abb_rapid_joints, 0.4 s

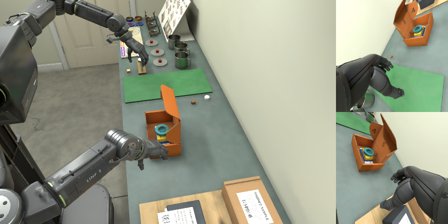R joints 65 69 -73 112 74 -50 9, 495 -245 187, 1 0 -100, 82 57 0, 62, tips 12 2 105, 18 76 105, 3 76 105, -11 77 102, -23 78 91. L joints 104 79 -119 106 97 -38 -14, 485 345 185, 1 0 -100, -82 58 -1, 62, tips 13 -2 104, 18 -76 105, 3 -76 105, -11 -77 102, -23 -77 91. Torso joints 831. Base. Camera 488 -757 889, 9 72 -69, 99 -14 -2
T_ROB_R: MoveAbsJ [64.7,69.3,-73.3,112.1,74.0,-50.1,9.1], vmax, fine, tool0;
T_ROB_R: g_MoveTo 61.7;
T_ROB_R: Set_thumb [12.2,2.0,104.7];
T_ROB_R: Set_index [17.5,76.2,105.1];
T_ROB_R: Set_middle [3.5,76.4,105.1];
T_ROB_R: Set_ring [-10.7,76.9,102.0];
T_ROB_R: Set_little [-23.1,78.2,90.6];
T_ROB_L: MoveAbsJ [104.2,78.5,-119.4,105.5,97.1,-37.9,-13.8], vmax, fine, tool0;
T_ROB_L: g_MoveTo 61.6;
T_ROB_L: Set_thumb [13.0,-2.1,104.2];
T_ROB_L: Set_index [17.6,-76.2,105.3];
T_ROB_L: Set_middle [3.3,-76.5,105.2];
T_ROB_L: Set_ring [-10.7,-77.3,102.3];
T_ROB_L: Set_little [-22.9,-77.3,90.9];
Set_torso [831.0];
Set_base [0.0,0.0,0.0];

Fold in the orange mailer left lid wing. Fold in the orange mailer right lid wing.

T_ROB_R: MoveAbsJ [64.7,69.9,-73.2,113.1,73.7,-50.1,9.6], vmax, fine, tool0;
T_ROB_R: g_MoveTo 62.1;
T_ROB_R: Set_thumb [12.2,1.7,104.6];
T_ROB_R: Set_index [17.5,76.4,105.0];
T_ROB_R: Set_middle [3.5,76.6,105.1];
T_ROB_R: Set_ring [-10.6,77.1,102.0];
T_ROB_R: Set_little [-23.1,78.3,90.6];
T_ROB_L: MoveAbsJ [104.6,79.3,-119.4,106.3,96.7,-38.2,-13.6], vmax, fine, tool0;
T_ROB_L: g_MoveTo 61.7;
T_ROB_L: Set_thumb [13.0,-2.4,103.9];
T_ROB_L: Set_index [17.6,-76.4,105.3];
T_ROB_L: Set_ring [-10.8,-77.1,102.3];
T_ROB_L: Set_little [-23.2,-78.8,90.9];
Set_base [2.8,-0.9,-0.2];
